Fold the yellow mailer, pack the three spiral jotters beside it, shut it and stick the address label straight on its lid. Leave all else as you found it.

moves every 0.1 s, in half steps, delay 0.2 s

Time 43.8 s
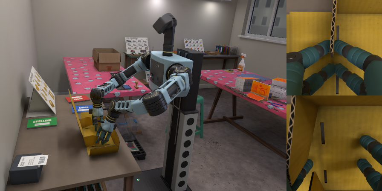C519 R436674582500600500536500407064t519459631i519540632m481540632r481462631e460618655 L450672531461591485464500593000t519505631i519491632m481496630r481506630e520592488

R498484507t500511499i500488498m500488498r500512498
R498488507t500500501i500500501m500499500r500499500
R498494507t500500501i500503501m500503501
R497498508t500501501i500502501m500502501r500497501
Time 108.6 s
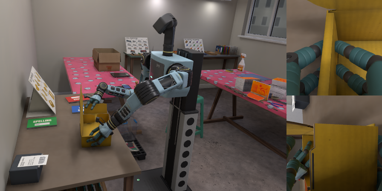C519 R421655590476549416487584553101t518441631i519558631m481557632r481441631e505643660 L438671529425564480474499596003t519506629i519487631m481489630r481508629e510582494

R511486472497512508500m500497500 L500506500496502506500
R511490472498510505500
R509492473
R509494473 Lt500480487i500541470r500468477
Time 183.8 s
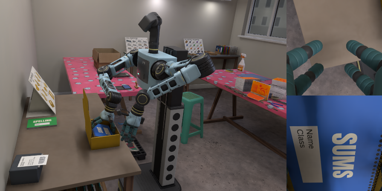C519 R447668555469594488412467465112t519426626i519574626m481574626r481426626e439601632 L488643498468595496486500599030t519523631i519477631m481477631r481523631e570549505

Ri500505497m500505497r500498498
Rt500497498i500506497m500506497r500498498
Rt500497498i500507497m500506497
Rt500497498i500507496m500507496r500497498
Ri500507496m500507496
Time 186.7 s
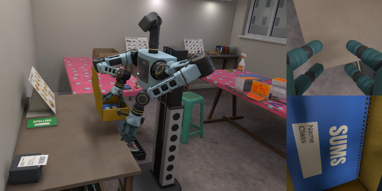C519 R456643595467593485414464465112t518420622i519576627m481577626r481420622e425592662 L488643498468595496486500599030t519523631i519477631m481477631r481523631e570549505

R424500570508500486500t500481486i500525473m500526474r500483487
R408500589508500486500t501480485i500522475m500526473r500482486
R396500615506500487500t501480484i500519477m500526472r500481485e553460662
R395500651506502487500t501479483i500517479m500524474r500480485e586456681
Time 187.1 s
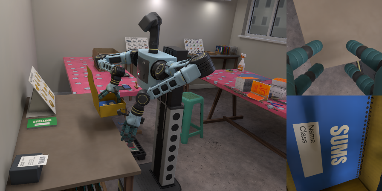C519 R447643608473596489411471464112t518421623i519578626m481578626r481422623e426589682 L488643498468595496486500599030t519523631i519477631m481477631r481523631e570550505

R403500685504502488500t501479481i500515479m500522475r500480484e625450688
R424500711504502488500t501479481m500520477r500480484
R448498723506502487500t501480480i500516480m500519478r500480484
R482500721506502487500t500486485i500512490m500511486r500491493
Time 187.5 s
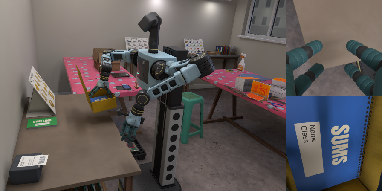C519 R430644631482598492409480463112t518419624i519576627m481577627r481420623e438582712 L488643498468595496486500599030t519523631i519477631m481477631r481523631e570549505

R511502708508502488500t500499498i500509497m500495503r500503502
R534506686508502486500t500505503i500490506m500482514r500525516e670466548
R550506659510502486500t500517511i500469510m500472517r500539519
R555506627508500486500t500521512i500459510m500465517r500545516
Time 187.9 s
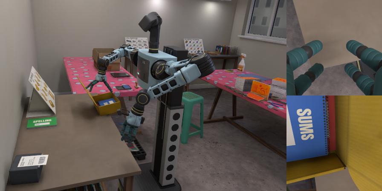C519 R424644668489599494408487463112t519409616i519573624m481590616r481408615e470574734 L488643498468595495486500599030t519523631i519477631m481477631r481523631e570549505

R552506596508500486500t500500499i500517493m500501498r500494496
R536506572506500489500t500495495
R514504554505502492500r500473488
R502504538
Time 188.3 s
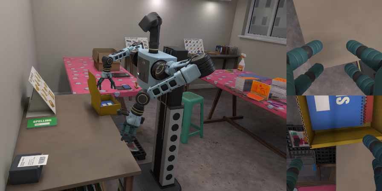C519 R432645691496600497407495463104t519426627i519547633m481563632r481445633e493569737 L488643498468595495486500599030t519523631i519477631m481477631r481523631e570550505

R496502523503500497500
hold
hold
hold
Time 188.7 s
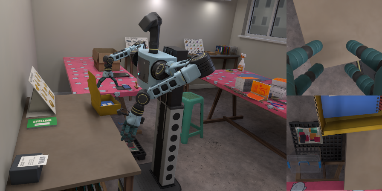C519 R434645699499600499407499463112t519419621i519581622m481582621r481419622e496567737 L488643498468595495486500599030t519523631i519477631m481477631r481523631e570550505

hold
hold
hold
R501500497
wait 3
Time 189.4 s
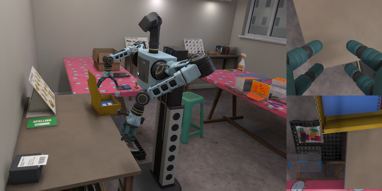C519 R434645699500600500407500463112t519419621i519582621m481582621r481418621e496567737 L488643498468595495486500599030t519523631i519477631m481477631r481523631e570550505

hold
B500500502
B500500506
B500501511
B500501513
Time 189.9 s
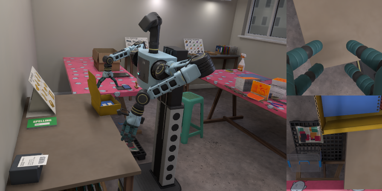C519 R434645699500600500407500463112t519419621i519582621m481582621r481418621e496567737 L488643498468595495486500599030t519523631i519477631m481477631r481523631e570550505

B500501514
B500500514
B501500513
B501500510
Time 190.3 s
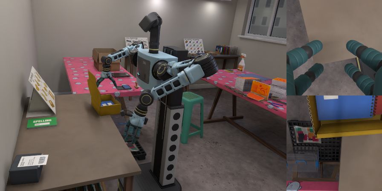C519 R431645695500600500409500459112t519419621i519582621m481582621r481418621e492567735 L493643496468595494483500598030t519523631i519477631m481477631r481523631e575550506

hold
B500500502
hold
hold
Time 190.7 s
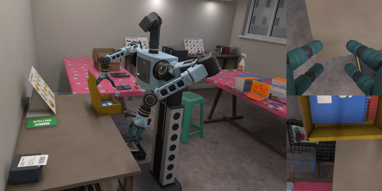C519 R428645692500600500410500457112t519419621i519582621m481582621r481418621e488567734 L496643495468595493480500598030t519523631i519477631m481477631r481523631e578550508

B500501501
B500501503
B500500503
B500500503
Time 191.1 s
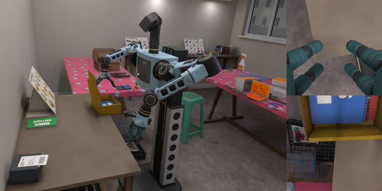C519 R428645692500600500410500456112t519419621i519582621m481582621r481418621e488567734 L497643495468595493479500598030t519523631i519477631m481477631r481523631e578550508

B500500504
B500500505
B500500505
B500500506
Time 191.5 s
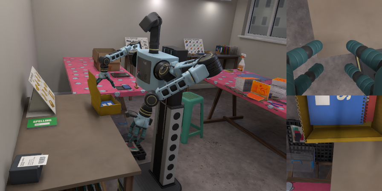C519 R428645690500600500410500455112t519419621i519582621m481582621r481418621e487567733 L498643494468595493478500598030t519523631i519477631m481477631r481523631e579550508

B500500506
B500501506
B500501507
B500500508
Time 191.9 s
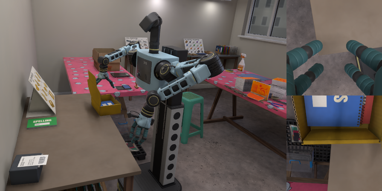C519 R426645688500600500411500454112t519419621i519582621m481582621r481418621e485567732 L500643494468595492477500597030t519523631i519477631m481477631r481523631e581550509

B500500508
B500500508
B500501508
B500501508
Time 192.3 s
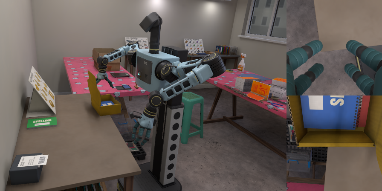C519 R425645686500600500412500452112t519419621i519582621m481582621r481418621e482567731 L503643493469595492475500597030t519523631i519477631m481477631r481523631e584550510

B500500508
B500500509
B500501509
Ri500501499 B501501509
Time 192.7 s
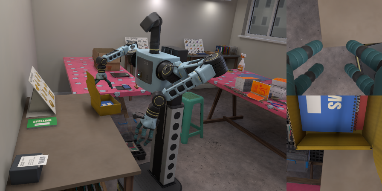C519 R424645683500600500413500450112t519419621i519581622m481581621r481418621e480567730 L506643492469595491472500596030t519523631i519477631m481477631r481523631e587550511

B501500509
B500500509
B500500509
Ri500502499 B500500509
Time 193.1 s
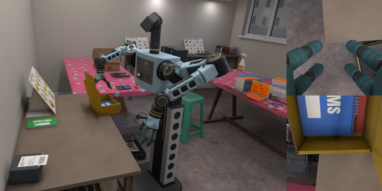C519 R422645680500600500415500447112t519419621i519581622m481582621r481418621e476567728 L510643491469595490470500595030t519523631i519477631m481477631r481523631e589550513

B500501508
B500501508
Ri500502499 B500500508
B500500508
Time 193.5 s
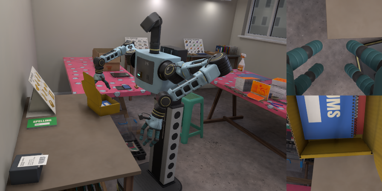C519 R420645677500600500416500445112t519419621i519582621m481582621r481418621e474567726 L513643491469595489467500594030t519523631i519477631m481477631r481523631e592550514

B500501508
Ri500501499 B500501508
B500500507
B500500506
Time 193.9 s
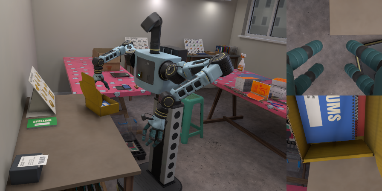C519 R419645674500600500418500443112t519419621i519583621m481582621r481418621e471567725 L516643490470595488465500594030t519523631i519477631m481477631r481523631e595550515

Ri500500499 B500500506
B500500506
B500500505
B500500505
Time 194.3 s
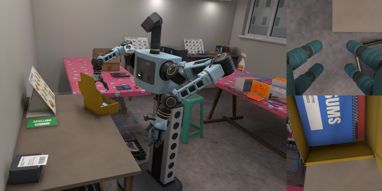C519 R418645672500600500419500442112t519419621i519582621m481582621r481418621e469567723 L519643490470595488463500593030t519523631i519477631m481477631r481523631e597550517

Ri500504498 B500500504
B500501504
Ri500505498 B500501503
B501500502
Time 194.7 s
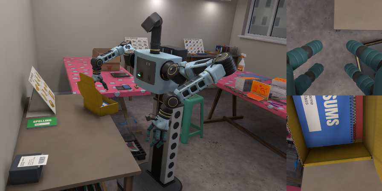C519 R417645670500600500420500440112t519419621i519580622m481582621r481418621e468567723 L521643490470595487461500592030t519523631i519477631m481477631r481523631e599550518

B501500502
hold
hold
B500500501
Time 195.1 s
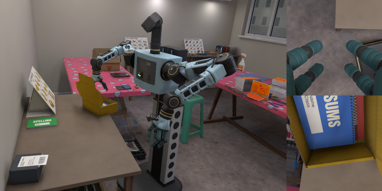C519 R417645669500600500420500440112t519419621i519583621m481582621r481418621e467567722 L522643489470595487461500592030t519523631i519477631m481477631r481523631e599550518

B500500503
B500500505
Ri500501499 B500500507
B500500510
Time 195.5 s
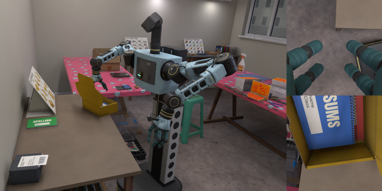C519 R417645668500600500420500439112t519419621i519583621m481582621r481418621e466567721 L523643489470595487460500592030t519523631i519477631m481477631r481523631e600550518

Ri500500499 B500501512
B500501514
B500501515
B500501516
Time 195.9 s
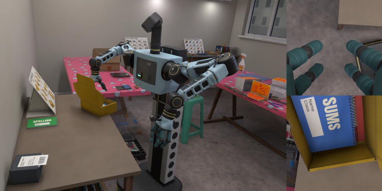C519 R415645665500600500422500437112t519419621i519583621m481582621r481418621e464567719 L526643489471595486458500591030t519523631i519477631m481477631r481523631e603550520

B500501517
B500500517
B500500516
B501501515
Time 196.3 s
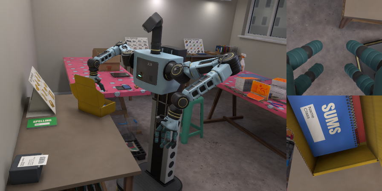C519 R413645659500600500425500433112t519419621i519581621m481582621r481418621e459567716 L533643488471595485453500588030t519523631i519477631m481477631r481523631e608550523

Ri500503498 B501501514
B500501512
B500500510
Ri500503498 B500500508
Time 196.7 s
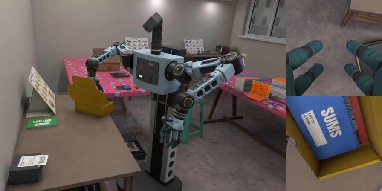C519 R412645653500600500429500430112t519419621i519581621m481582621r481418621e454567712 L539643488472595483449500586030t519523631i519477631m481477631r481523631e612550527

B500500506
hold
Ri500503498 B500500501
Ri500504498 B500500503
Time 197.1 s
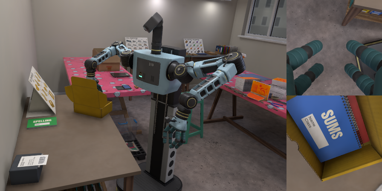C519 R411645650500600500430500428112t519419621i519581621m481582621r481418621e452567710 L542643489472595483447500585030t519523631i519477631m481477631r481523631e614550529

B500501505
B500501508
B500500510
Ri500501499 B500500512
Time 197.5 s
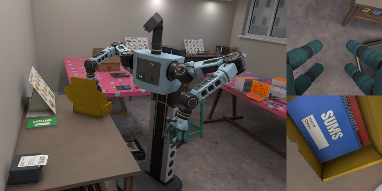C519 R411645649500600500431500428112t519419621i519583620m481582621r481418621e451567709 L544643489473595482446500584030t519523631i519477631m481477631r481523631e615550529

B500501514
B500501515
Ri500500499 B501501516
Ri500501500 B501501517
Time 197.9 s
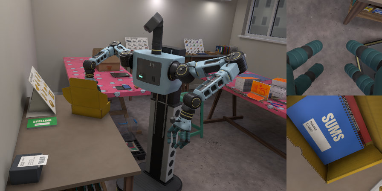C519 R410645644500600500434500425112t519419621i519584620m481582621r481418621e448567706 L548642489473595481443500582030t519523631i519477631m481477631r481523631e619550532

Ri500501500 B500501517
B500501516
B500500515
Ri500500499 B500500514
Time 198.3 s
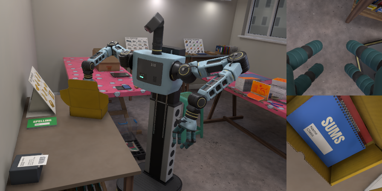C519 R409645638500600500437500422112t519419621i519583621m481582621r481418621e444567701 L555643489474595480439500579030t519523631i519477631m481477631r481523631e623550536

B500501513
B500501511
B500500509
B500500506
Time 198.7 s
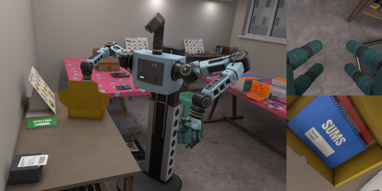C519 R408645632500600500441500419112t519419621i519582621m481582621r481418621e441567697 L561642491475595479436500577030t519523631i519477631m481477631r481523631e626550540

Ri500502499 B500500503
B500500502
Ri500503499 B501500505
B501501509
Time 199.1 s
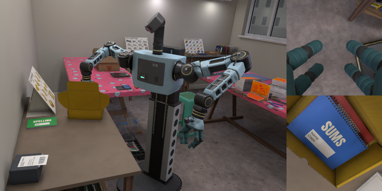C519 R408645630500600500442500418112t519419621i519581621m481582621r481418621e439567696 L563643491476595479434500576030t519523631i519477631m481477631r481523631e628550542

Ri500503498 B500501511
B500501510
B500500506
hold
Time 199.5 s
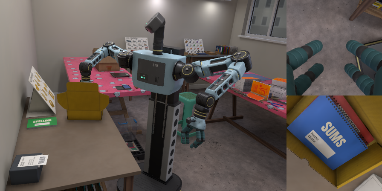C519 R408645627500600500444500417112t519419621i519582621m481582621r481418621e438567693 L566643491476595478433500574030t519523631i519477631m481477631r481523631e630550544

hold
hold
hold
R501500502t500501501i500499500m500498501r500501500
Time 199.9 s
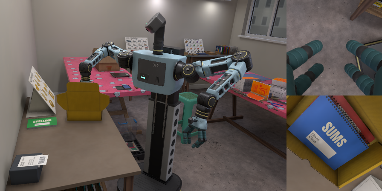C519 R408645625500600500445500416112t519419621i519583621m481582621r481418621e437567692 L568643492476595478432500573030t519523631i519477631m481477631r481523631e631550545

R497500508t500503502i500496503m500495503r500504502
R489500517500498500500t500509505i500486507m500486507r500513507
R484500530499490498500t500517508i500474511m500474511r500526511
R477500541499482498500t500519508i500470510m500470510r500530510
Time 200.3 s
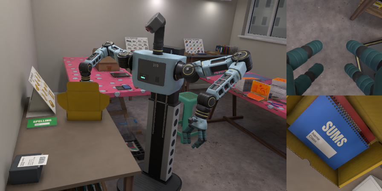C519 R407645626500600500445500416112t519420622i519581622m481579622r481420622e437567692 L568643492476595478432500573030t519523631i519477631m481477631r481523631e631550545

R473500547499470496500t500523507i500464508m500464508r500536508
R471500547500462494500t500501503i500504501m500505501r500496501
R472502549500458494500t500494500m500514498
R474504549500458494500t500495499i500515497m500515497r500485497
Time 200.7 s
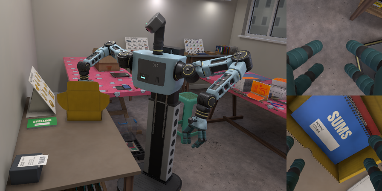C519 R403645633501600499456500410088t519443632i519548633m481547634r481452633e440566694 L568643492476595478432500573030t519523631i519477631m481477631r481523631e631550545

R475512546500456494500e509504507
R476520543500456494500t500504500i500498499m500498499r500502499
R478530538500456494500t500504500i500496500m500497500r500504500
R482538532498458494500t500504500i500495500m500496500r500504500
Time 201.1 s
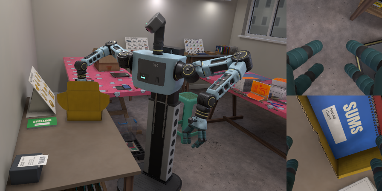C519 R399647641506600500480501402107t519438631i519562631m481561632r481438631e442565695 L568643492476595478432500573030t519523631i519477631m481477631r481523631e631550545

R488546524498458494500t500504500i500496500m500496500r500504500
R493550515500462496500t500504500i500491500m500491500r500509500
R499552509501474497500t500504500i500496500m500497500r500504500
R500552504t500509500i500491500m500492500r500508500
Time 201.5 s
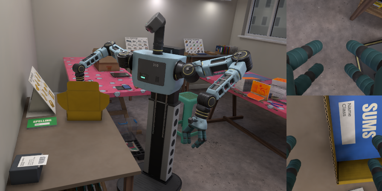C519 R396654646510600500505500400097t519443631i519557631m481557632r481443632e440567694 L567643492476595478432500573030t519523631i519477631m481477631r481523631e631550545

R501548502t500503500i500496500m500496500r500504500
R501540502t500510501i500483501m500483501r500517501
R503530501t500504500i500496500m500493500r500507500
R500522500i500497499m500498499r500503499
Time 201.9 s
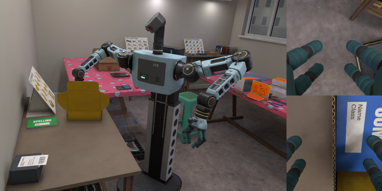C519 R396662646511599502514500401083t519450631i519549631m481550632r481450632e436568692 L567643492476595478432500573030t519523631i519477631m481477631r481523631e631550545

Rt500502499i500499499m500499499r500501499
R500506500t500503499
Rt500504500
Rt500506500i500490500m500491500r500510500
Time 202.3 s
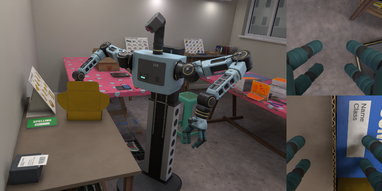C519 R395666646510599502513500401072t519455631i519543631m481544631r481457631e434569691 L567643492476595478432500573030t519523631i519477631m481477631r481523631e631550545

Rt500515499i500476497m500477497r500524497
Rt500505500i500495500m500496500r500505500
Rt500505500i500495500m500495500r500505500
Rt500505501i500496501m500496501r500504501
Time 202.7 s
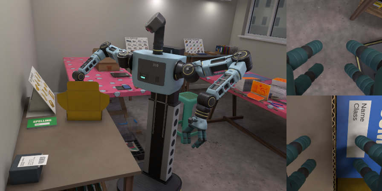C519 R396666646510599502513500401049t519465631i519530631m481531631r481470631e434569690 L567643492476595478432500573030t519523631i519477631m481477631r481523631e631550545

Rt500505500i500495500m500495500r500505500
Rt500505500i500495500m500495500r500505500
Rt500506500i500495500m500494500r500505500
Ri500495500r500505500
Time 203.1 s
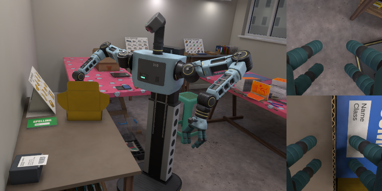C519 R396666646510599502513500401040t519470631i519526631m481527631r481474631e434569690 L567643492476595478432500573030t519523631i519477631m481477631r481523631e631550545

Rt500505500i500495500m500495500r500505500
Rt500506500i500495500m500494500r500505500
Rt500506500i500495500m500494500r500505500
Rt500506500i500495500m500494500r500505500
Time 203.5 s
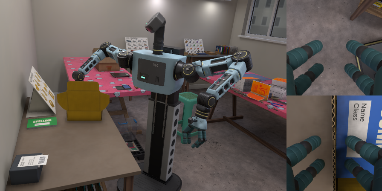C519 R396666646510599502513500401029t519476631i519521631m481522631r481479631e434569690 L567643492476595478432500573030t519523631i519477631m481477631r481523631e631550545

Rt500506500i500495500m500494500r500505500
Rt500506500i500495500m500494500r500505500
Rt500506500i500495500m500494500r500505500
Rt500506500i500495500m500494500r500505500
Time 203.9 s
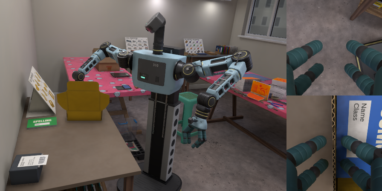C519 R396666646510599502513500401016t519483631i519516631m481515631r481484631e434569690 L567643492476595478432500573030t519523631i519477631m481477631r481523631e631550545

Rt500506500i500495500m500494500r500505500
Rt500506500i500495500m500494500r500505500
Rt500506500i500495500m500494500r500505500
Rt500501500i500495500m500499500r500505500
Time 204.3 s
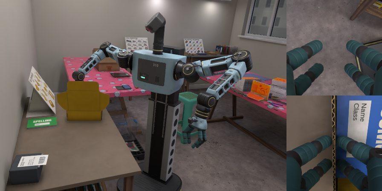C519 R396666646510599502513500401004t519491631i519510631m481509631r481490631e434569690 L567643492476595478432500573030t519523631i519477631m481477631r481523631e631550545

Rt500505497i500494497m500492496r500506497
Rt500515492i500480489m500477487r500520489
Rt500523486i500469478m500466476r500532478
Rt500525484i500466474m500463472r500534474
hold
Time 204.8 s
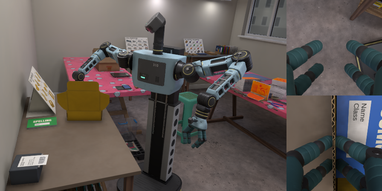C519 R396666646510599502514500401000t519494631i519507631m481507631r481494631e434569690 L567643492476595478432500573030t519523631i519477631m481477631r481523631e631550545

Ri500467475
Rr500533475
R502498499
R506498493500504500500e503506503
R512498487500508500500
R520498475500514500500
R529498463500520500500
R535498452500526500500
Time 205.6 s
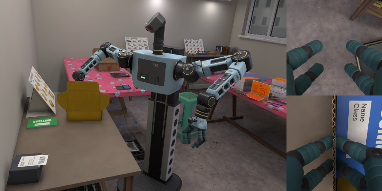C519 R396666646510599502512500401000t519494630i519506630m481506631r481494630e434569691 L567643492476595478432500573030t519523631i519477631m481477631r481523631e631550545

R541498446500530500500
R546498440499532498500
R547498439499532498500
R547498437499532498500e483512489
